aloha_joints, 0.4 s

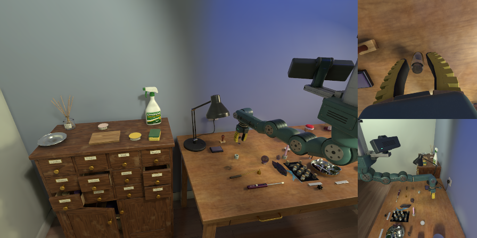R joints -12 67 10 12 -1 -83 6, 616 71 35, 10 1 -99, 11 -99 0, 42. Torso joints 244. Base. Camera -479 717 778, 89 -15 -43, -17 -99 0
[-0.216, 1.168, 0.175, 0.202, -0.010, -1.444, 0.106, 0.45, 0.244, 0.000, 0.000, 0.000]

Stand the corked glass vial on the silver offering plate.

[-0.216, 1.167, 0.176, 0.203, -0.010, -1.444, 0.106, 0.15, 0.244, 0.000, 0.000, 0.000]
